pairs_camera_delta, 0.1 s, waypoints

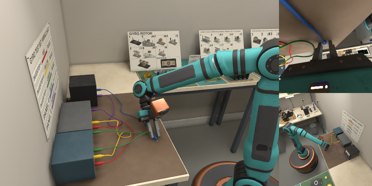R 71 194 942, 23 94 -25, 94 -14 32, 21. Base. Camera 663, 4 -86 -51

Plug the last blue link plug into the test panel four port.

position x=-1 y=+1 z=+0 grip=-21 | base forward=+0 left=+0 turn_left=+0.0
